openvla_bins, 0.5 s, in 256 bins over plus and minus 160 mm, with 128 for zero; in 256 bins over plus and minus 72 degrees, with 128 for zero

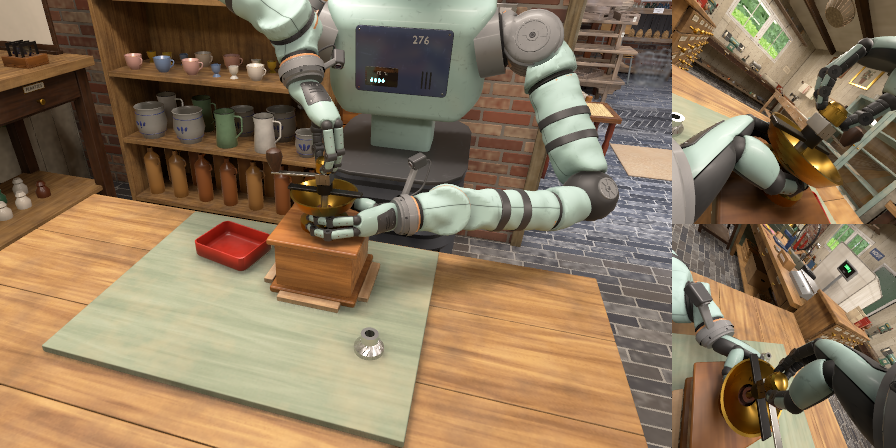R -17 -90 688, -2 86 51, 41 47 -78, 19, tips 13 22 104, 20 55 105, 6 54 105. L -22 -20 728, -93 -17 31, 36 -47 81, 49, tips 12 -10 105, 16 -69 105, 3 -74 105. Base. Camera 488, 2 -86 -51

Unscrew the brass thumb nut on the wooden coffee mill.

129 128 128 128 149 141 72 128 120 130 129 133 129 128 132 129 128 128 128 128 128 128 107 128 128 128 128 128 128 128 128 128 128 128 128
